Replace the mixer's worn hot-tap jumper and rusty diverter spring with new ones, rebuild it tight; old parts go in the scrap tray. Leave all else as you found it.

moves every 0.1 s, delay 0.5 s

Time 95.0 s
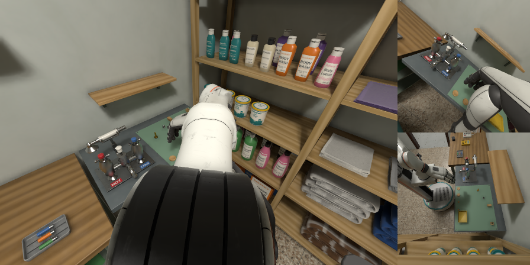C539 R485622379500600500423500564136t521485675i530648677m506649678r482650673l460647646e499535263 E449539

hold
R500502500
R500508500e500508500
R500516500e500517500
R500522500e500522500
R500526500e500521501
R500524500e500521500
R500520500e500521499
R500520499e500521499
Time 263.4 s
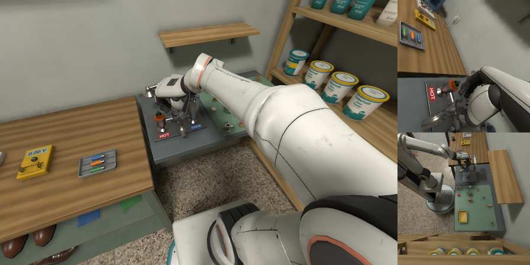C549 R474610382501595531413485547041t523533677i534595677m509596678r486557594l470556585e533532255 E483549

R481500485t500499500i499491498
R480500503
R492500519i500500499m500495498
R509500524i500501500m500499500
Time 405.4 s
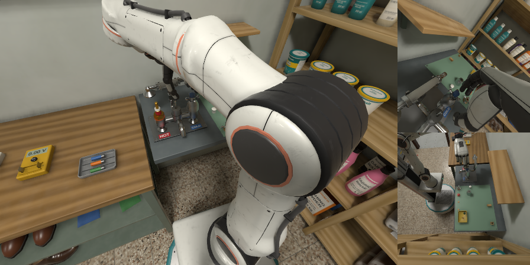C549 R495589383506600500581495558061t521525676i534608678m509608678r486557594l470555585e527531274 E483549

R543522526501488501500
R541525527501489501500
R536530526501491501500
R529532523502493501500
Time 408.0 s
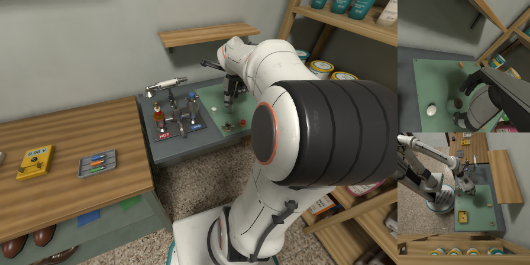C549 R540621409500600500550500587061t521525676i534608678m509608678r486557594l470555585e529531278 E483549

hold
hold
hold
Rt500504500i500495500m500496500
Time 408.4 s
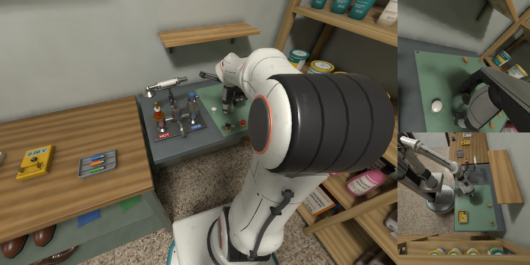C549 R540631409500600500550500587061t521525676i534608678m509608678r486557594l470555585e529531281 E483549

hold
Rt500504500i500495500m500496500
Rt500503500i500495500m500496500
Rt500503500i500495500m500496500
Rt500503500i500495500m500496500
Rt500503500i500495500m501496500
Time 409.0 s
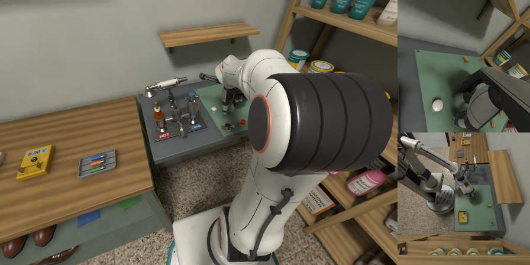C549 R540631409500600500550500587057t521527676i534605678m508606678r486557594l470555585e529531281 E483549

Rt500499500i500501500m501500500
Rt501507499i499497499m500498499r500500498l501500499
Rt501517497i498493498m499494498r500500496l501501496
Rt502523495i498489498m499490497r500500496
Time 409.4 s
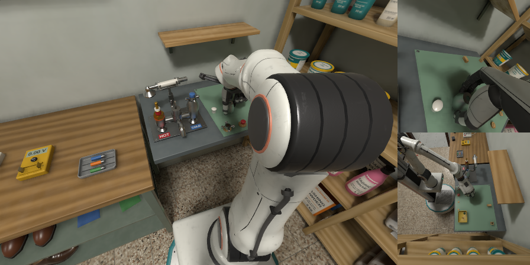C549 R540631409500600500550500587048t521531676i534599678m508601678r486557594l470555585e529531281 E483549

Rr500500496l501501496
Ri499488498m500489497r500500496l501501496
Ri499488497r500500496
Rt502521495r500501496l500501497
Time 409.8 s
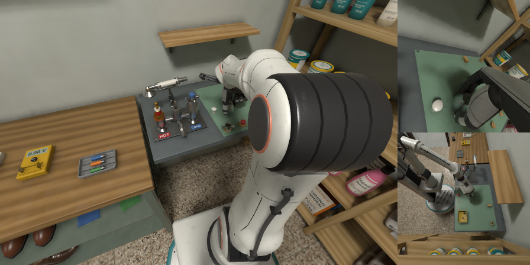C549 R540631409500600500550500587046t521531676i534598678m509600678r486557593l470555584e529531281 E483549

Rr500501496l500501497
hold
R500495500r499501496l500501497
R500488500
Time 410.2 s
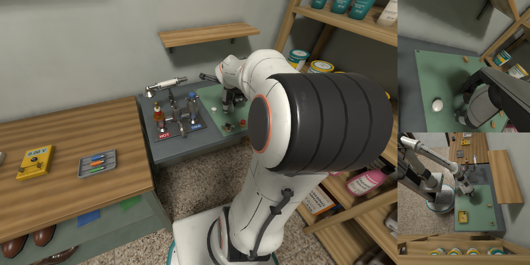C549 R540631409500600500550500587044t521533676i534598678m509599678r486557587l470557578e529531281 E483549

R498475499
R494461496r500502498l500501499
R487453494
R479452491500499500500
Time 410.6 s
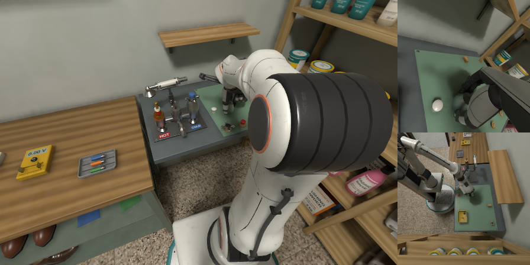C549 R540631409500600500550500587044t521533676i534597678m509599678r486558583l470558575e529531281 E483549

R472456488
R467460486
R462464484
R458468483499499501500
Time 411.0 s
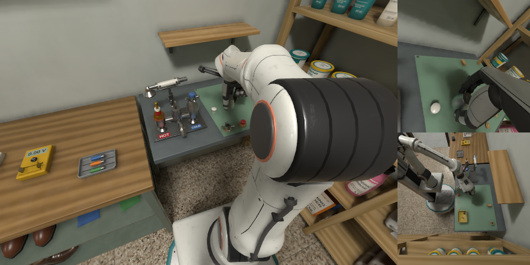C549 R538619408500600501550499587044t521533676i534597678m509599678r486560580l469559573e529531275 E483549

R456472482
R454476481
R453479480498499500500
R452482480
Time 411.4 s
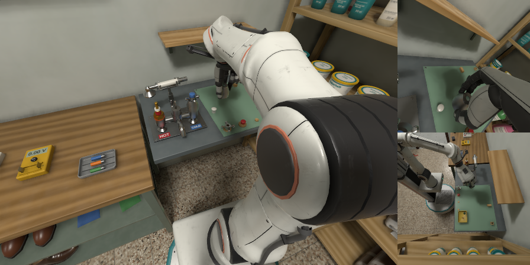C549 R525600403501600501549499587044t521533676i534597678m509599678r486560579l469560572e529531268 E483549

R450485480499499501500
R450489480499499501500
R451494480
R450498479499498501500
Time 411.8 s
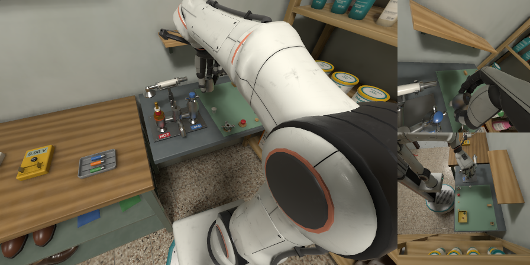C549 R506589395500600501549499587044t521533676i534597678m509599678r486560579l469560572e530531267 E483549

R451504479
R454513481
R463522485
R479529491
